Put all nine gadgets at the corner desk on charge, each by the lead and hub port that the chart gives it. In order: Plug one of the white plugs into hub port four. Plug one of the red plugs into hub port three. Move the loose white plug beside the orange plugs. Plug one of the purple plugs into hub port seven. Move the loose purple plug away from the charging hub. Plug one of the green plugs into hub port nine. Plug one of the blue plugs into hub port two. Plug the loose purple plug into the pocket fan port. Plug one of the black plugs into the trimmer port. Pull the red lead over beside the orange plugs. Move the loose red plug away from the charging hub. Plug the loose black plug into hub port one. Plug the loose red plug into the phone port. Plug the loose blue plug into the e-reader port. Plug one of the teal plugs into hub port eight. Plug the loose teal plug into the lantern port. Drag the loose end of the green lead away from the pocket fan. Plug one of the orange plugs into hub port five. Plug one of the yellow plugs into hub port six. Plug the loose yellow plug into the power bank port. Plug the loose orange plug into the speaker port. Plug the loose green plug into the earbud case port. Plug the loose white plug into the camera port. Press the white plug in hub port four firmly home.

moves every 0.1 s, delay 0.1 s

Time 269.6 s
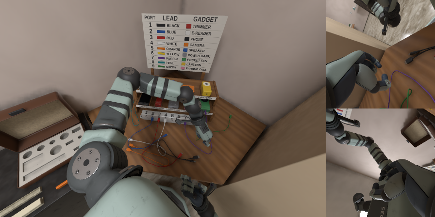C550 R528615264507401510412499548014t515521591i514558592m506536562r491534555e566642177 L549637311519598509456500590011t514477591i514443592m506464562r491466555e467565340 E540549

L486528471501527497500
L487530475501528497500
L489530480500527497500
L493527487500523497500
L496521493500517498500
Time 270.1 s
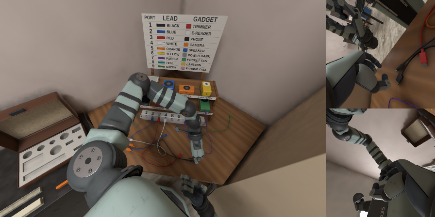C550 R528615264507401510413499548014t515521591i514558592m506536562r491534555e566642177 L542653298526597499504500600011t514477591i514443592m506464562r491466555e476570339 E540549

L498512497500510499500
L498504498
hold
hold
hold
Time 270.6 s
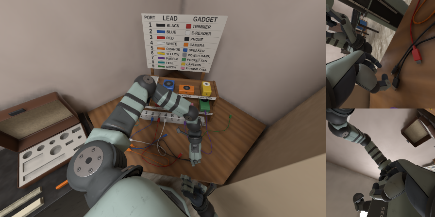C550 R528615264507401510413499548014t515521591i514558592m506536562r491534555e566642177 L542657297527596495516500599011t514477591i514443592m506464562r491466555e481572338 E540549

hold
L501500501
hold
hold
hold
L496511494500497500500e497512502
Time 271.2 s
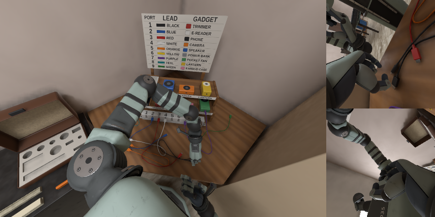C550 R528615264507401510413499548014t515521591i514558592m506536562r491534555e566642177 L542657297527596495516500599011t514477591i514443592m506464562r491466555e481572338 E540549

L494522489500494500500e496520502
L495523491500495500500e497520500
L498518496e502513499
L499513499
L500509499t500498500i500502500
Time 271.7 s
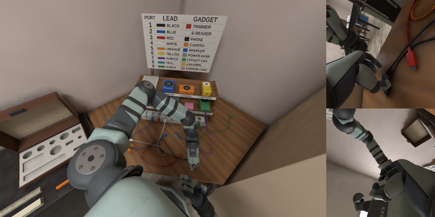C550 R528615264507401510413499548014t515521591i514558592m506536562r491534555e566642177 L540666294527596497510500599012t514477591i514443592m506464562r491466555e481579338 E540549

L500505500t500495500i500506500
hold
Lt500501500i501506499
Li501506499
Li501505500
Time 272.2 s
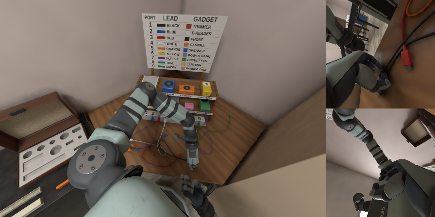C550 R528615264507401510413499548014t515521591i514558592m506536562r491534555e566642177 L541668295528596498510500599006t514475590i515449592m506464562r491466555e481580338 E540549

Li500505500
Li500504500
Li500504500
Li500504499
Li500504499
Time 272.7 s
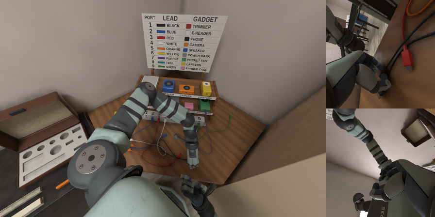C550 R528614264507401510413499548014t515521591i514558592m506536562r491534555e566642178 L541668294528596497510500599005t514477589i516456591m506464562r491466555e481580338 E540549

Lt500499501i500501500
Lt501496500i501503498m500500498r500500498
Lm500500497
Lt501496500i501504498r500500497
Lm500500497
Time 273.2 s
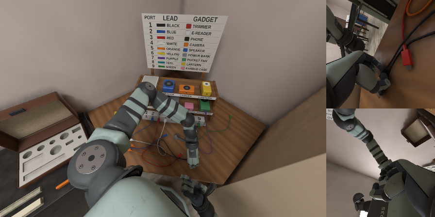C550 R528614264507401510413499548014t515521591i514558592m506536562r491534555e566642177 L541668295528596498510500599002t514475590i516457592m506463560r491466554e481580338 E540549

Lt500497499m500500497r500500498
Li500506497r500500498
hold
Lt501496499m500500498r500500498
L499500498
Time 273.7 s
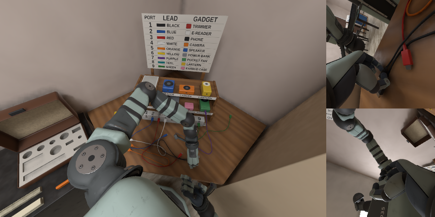C550 R528614264507401510413499548014t515521591i514558592m506536562r491534555e566642177 L541668295528596498510500599002t514474590i516456592m506463557r491466551e481580338 E540549

L499499498r500499498
Lt500498499i500501498m500500501r500500501
Lt500501500i499493499r500500504
Lt500503501i499488500m499500506r500501505
Lt500504501i499488500r500500505
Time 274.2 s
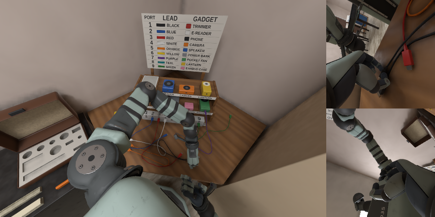C550 R528614264507401510413499548014t515521591i514558592m506536562r491534555e566642177 L540668294527596497510500599002t514474590i516455592m506463556r491466551e481580338 E540549

Lt500504500i499492500
Lm500500502
Lt500503500m500500502
hold
Li500501500
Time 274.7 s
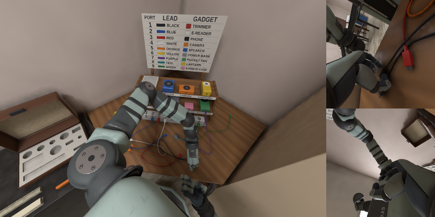C550 R528614264507401510413499548014t515521591i514558592m506536562r491534555e566642177 L540668294527596497510500599012t514478590i514443592m505464562r491466555e481580338 E540549

L500498499
L499492499t500500501
L500483499
L503476499t500499500
L506474498
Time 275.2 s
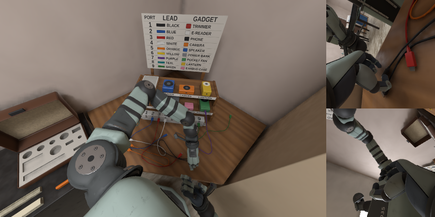C550 R528614264507401510413499548014t515521591i514558592m506536562r491534555e566642177 L540665294527596497510500599013t514479591i514444592m505464562r491466555e480578338 E540549

L505482499
Lt500499500
L500499499
hold
hold
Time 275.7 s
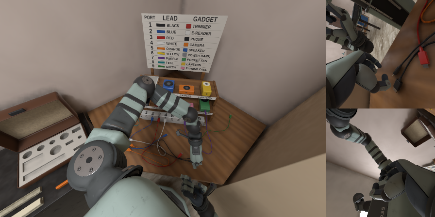C550 R528614264507401510413499548014t515521591i514558592m506536562r491534555e566642177 L542657294527596497510500599012t514478591i514444592m505464562r491466555e480573338 E540549

hold
L496513498500501500500
L494525497500502500500e504517499
L495526497
L498519499
L499513499
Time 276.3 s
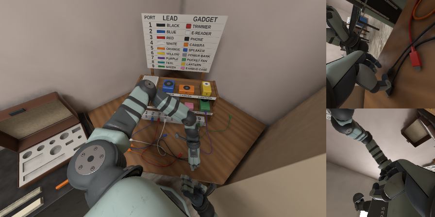C550 R528614264507401510413499548014t515521591i514558592m506536562r491534555e566642177 L541665293527596496512500599012t514478591i514444592m505464562r491466555e482578338 E540549

L500509499t500499500i500502500
L499505499t500496500i500505500
L499504500
hold
Lt501497500i501504501
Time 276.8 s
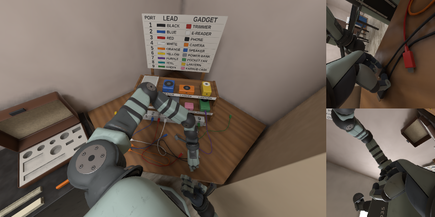C550 R528615264507401510413499548014t515521591i514558592m506536562r491534555e566643178 L541668293528596497512500599008t514475590i515446591m505464562r491466555e483580338 E540549

hold
Li500504501
Lt500498500i500504501
Lt500498500i500504501
Lt500497501i500504501
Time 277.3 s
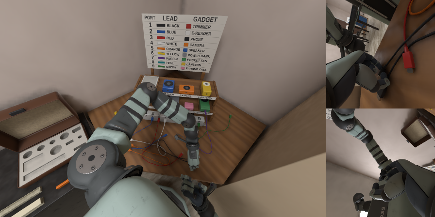C550 R528615264507401510413499548014t515521591i514558592m506536562r491534555e566643178 L541668293528596496512500599003t514473590i515451591m505464562r491466555e483580338 E540549

Lt500502501i500502501
Lt501499500i500501500m500500499
Lt501496499i501503499m500500497r500500497
Lt501496499
Lm500500497
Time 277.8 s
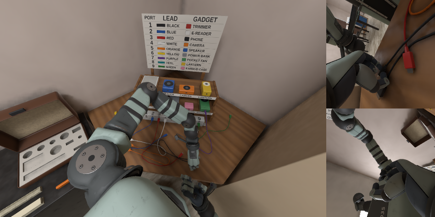C550 R528615264507401510413499548014t515521591i514558592m506536562r491534555e566643178 L541669293527596496512500599002t514472590i516452590m505464561r491466555e483580338 E540549

Lm500500497r500500498
hold
L498503500t501496499i500504499m500500497r500500498
L498498500t501491496i501509496r500500498
L498491500t502485492i502513492m500500498r500500498
L499479500t502487493i503512493m500500498r500499498
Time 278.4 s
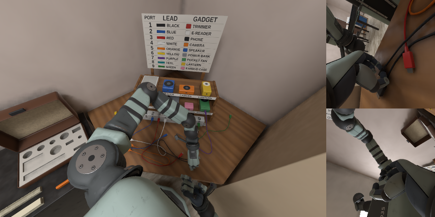C550 R528614264507401510413499548014t515521591i514558592m506536562r491534555e566642178 L541668293527596497512500599000t514471590i516453591m505464556r491466551e483580338 E540549

L498471501500499500500t501491496i502508496m500500498r500499498
L492472506500493501500t501494498i501506497r500499498
L486477512500487503500m500499498e470492505
L480480519499481504500r500499499
L476481523499478504500r500499499
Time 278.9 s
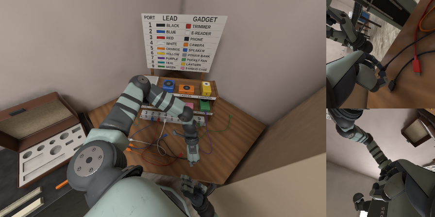C550 R528615264507401510413499548014t515521591i514558592m506536562r491534555e566642178 L538656296526597499502500600000t514470590i516453591m505463554r491465548e474573340 E540549

L474482526498477504500
L473484527498476505500t501492496i502508495
L473485527497476505500t501493497i501507496
L474486528497477504500t501492496i501508495
L475486529497477504500t501494497i500507496
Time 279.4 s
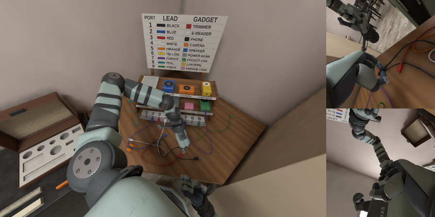C550 R528615264507401510412499548014t515521591i514558592m506536562r491534555e566642177 L524648310517598505461502592000t515470590i517453591m505463553r491464547e448570339 E540549

L475486528497477504500t501493497e460503486
L475485529496476503500t501494497
L475485530496476503500
L476485531496477503500
L477486531496477502500
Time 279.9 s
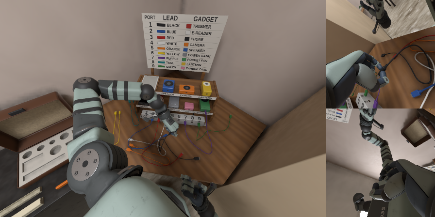C550 R528614264507401510412499548014t515521591i514558592m506536562r491534555e566642177 L510640327509600503425505566000t515470590i515453591m505463553r491464547e427571331 E540549

L479486531496477502500
L479486532496477502500
L481487534495477501500
L483489535495478500500
L487493534497485500500
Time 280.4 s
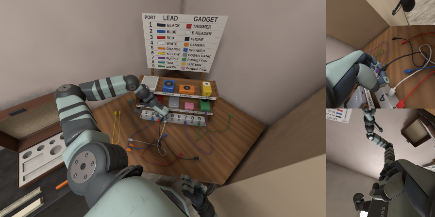C550 R528614264507401510413499548014t515521591i514558592m506536562r491534555e566642177 L498633344506600497405507529000t515470590i515453591m505463553r491464547e415573323 E540549

L491497530499492501500
L496499518
hold
hold
hold
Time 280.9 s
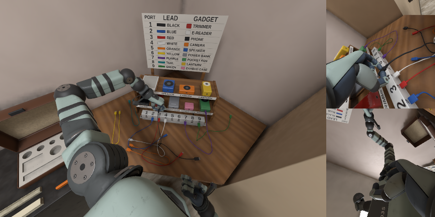C550 R528614264507401510413499548014t515521591i514558592m506536562r491534555e566642177 L494631356506600495401507514000t515470590i515453591m505463553r491464547e416572323 E540549

hold
L500499499
L498504504500501500500
L495512514499503500500
L493518521498505500500
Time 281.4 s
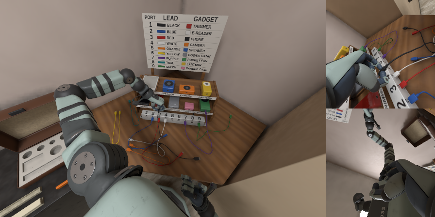C550 R528614264507401510413499548014t515521591i514558592m506536562r491534555e566642177 L493632357506600495401507515000t515470590i515453591m505463553r491464547e416572324 E540549

L493520523497506500500
L495515519t500492496i502508496
L498507512500502500500t500490495i502510495
L499501506t500492496i502509496
Lt500494497i500506496
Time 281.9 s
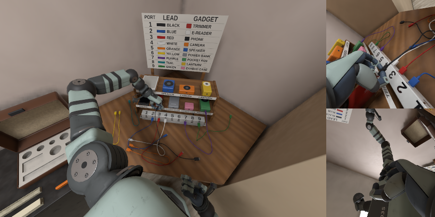C550 R528614264507401510413499548014t515521591i514558592m506536562r491534555e566642177 L490640367506599491403507522000t514470590i517453592m505463553r491464547e424571329 E540549

Lt501494497
Li499506496
Lt502494497
hold
hold
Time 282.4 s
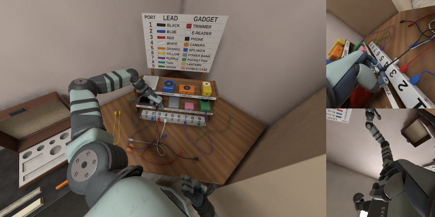C550 R528614264507401510413499548014t515521591i514558592m506536562r491534555e566642177 L490640368506599492403507522000t513470590i515453592m505463553r491464547e425571330 E540549

L501498498
hold
hold
L500499498
hold
L500499498500499500500i501507496
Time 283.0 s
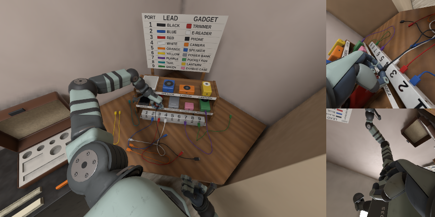C550 R528614264507401510413499548014t515521591i514558592m506536562r491534555e566642177 L491640368506600492403507522000t514470590i515453592m505463553r491464547e425571330 E540549

L500499499502492500500t501493497i502508496
L500499499504486500500
L499498498504489500500
L500498499
hold
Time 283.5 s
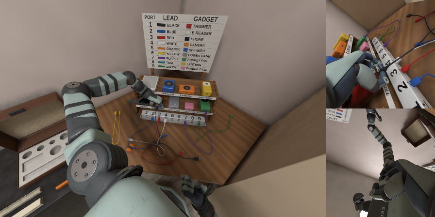C550 R528614264507401510413499548014t515521591i514558592m506536562r491534555e567642177 L490640368506600497401507509000t514470590i517453592m505463553r491464547e420572327 E540549

L501500501
L501500501
L500499501
L500499501
L501499501500502500500
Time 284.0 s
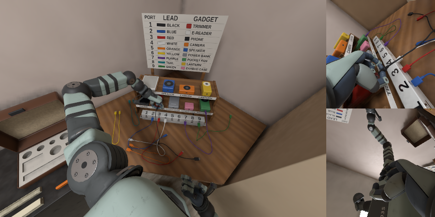C550 R528614264507401510413499548014t515521591i514558592m506536562r491534555e566642177 L491640369506600497401507508000t514470590i517453592m505463553r491464547e420572327 E540549

L502499501500504500500
L501499502500505500500
L500499501501504500500
Lt502491495i500509494
Lt502489494i500510493
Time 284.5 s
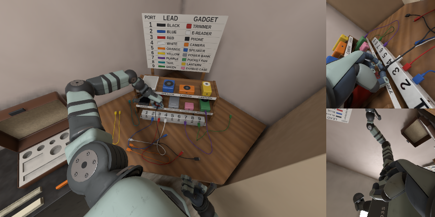C550 R528614264507401510413499548014t515521591i514558592m506536562r491534555e566642177 L491640370506600497401507514000t514470590i517453592m505463553r491464547e423571329 E540549

Lt503487493i501512492
Lt502489494i500511493
Lt502487493i501512492
Lt502485492i503513491
L500499500t502482489i503516488
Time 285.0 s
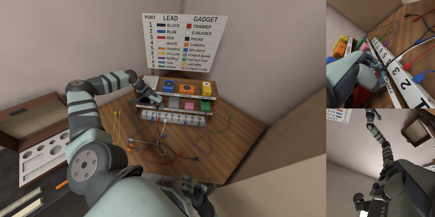C550 R528614264507401510413499548014t515521591i514558592m506536562r491534555e566642177 L491640370506600497401507515000t515470590i517454592m505463553r491464547e423571329 E540549

L500499501501499501500t503479486i504519485
L500498502t503477483i505521482
L499498502502500500500
L500498502
L501499503501502500500
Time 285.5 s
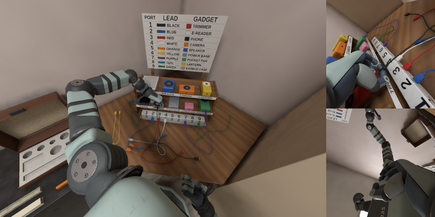C550 R528614264507401510413499548014t515521591i514558592m506536562r491534555e566642178 L491640371505600498401506515000t516469590i516453591m505463553r491464547e423571329 E540549

L501499503500503500500
L500499503
L500499504501502500500
L501499504501502500500
hold
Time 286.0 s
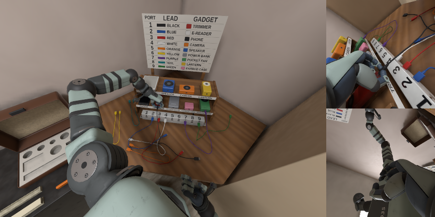C550 R528614264507401510413499548014t515521591i514558592m506536562r491534555e566643178 L491640371505600499402505518000t516469590i516453591m505463553r491464547e424571330 E540549

L500498504500501499500
hold
hold
L500499504500501500500
L500499505499503500500
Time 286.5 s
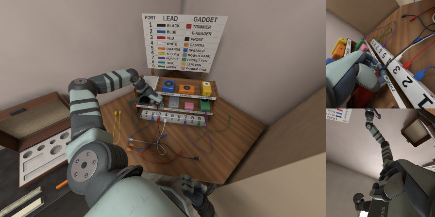C550 R528614264507401510413499548014t515521591i514558592m506536562r491534555e566643178 L491640372506600498402506521000t517469590i516453591m505463553r491464547e425571331 E540549

L500499505498503500500
L500499506499503500500
L501499506500503499500
L502499506500502499500
L501499507500501500500
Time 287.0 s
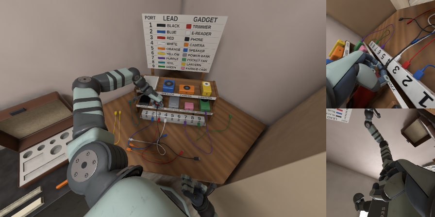C550 R528614265507401510413499548014t515521591i514558592m506536562r491534555e566643178 L491640372506600496404507526000t517469590i516453591m505463553r491464547e428570333 E540549

L500499507501502500500
hold
L501499507500501500500t499479484
hold
L500499507t500479483
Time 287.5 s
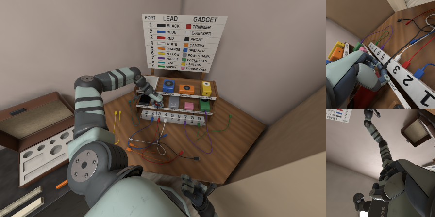C550 R528614265507401510413499548014t515521591i514558592m506536562r491534555e566643179 L491640372506600495405507530000t519468590i516453591m505463553r491464547e430569334 E540549

hold
hold
L500499508501502499500
L499499508500505499500e511500506
L499498509500506499500e514500507
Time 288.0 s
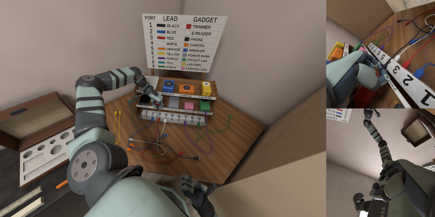C550 R528614265507401510413499548014t515521591i514558592m506536562r491534555e566643179 L491640373506600495405507532000t519468590i516453591m505463553r491464547e431569335 E540549

L499499509500505499500
L500499509501503499500
hold
L499500509501501500500
L499500510500502500500
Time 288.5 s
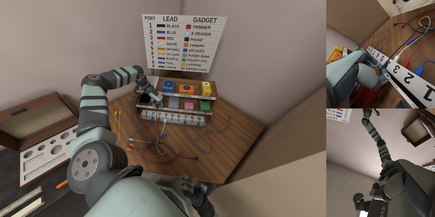C550 R528615265507401510413498548014t515521591i514558592m506536562r491534555e566643179 L491640373506600495408508539000t521468590i516453591m505463553r491464547e435569336 E540549

hold
L500500510
L500500509501500499500
L499500509
hold
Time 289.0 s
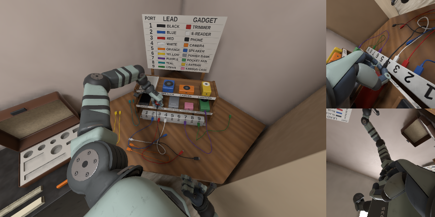C550 R528615265507401510413498548014t515521591i514558592m506536562r491534555e566643179 L491640374506600494409508542000t522467590i516453591m505463553r491464547e437569337 E540549

hold
L500500506500494500500
L500499503500490500500t498484488i504517487
L499499502500492500500t499494497i501507497
Lt501500500i500500501
